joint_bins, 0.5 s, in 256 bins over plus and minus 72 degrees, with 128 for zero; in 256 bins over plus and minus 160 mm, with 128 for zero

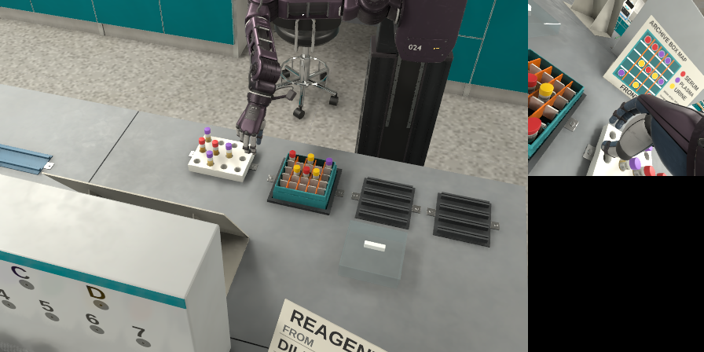R joints 53 91 -64 105 62 -50 45, 447 -457 96, 0 0 -100, 95 -33 0, 27, tips 13 19 105, 20 59 105, 5 59 105, -9 34 55, -18 33 50. Torso joints 666. Base. Camera 1581 -300 1158, -69 -8 -72, -11 99 -1

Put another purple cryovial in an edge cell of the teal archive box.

121 133 123 110 140 146 115 86 128 128 128 128 128 128 128 128 128 128 128 128 128 128 128 128 128 128 128
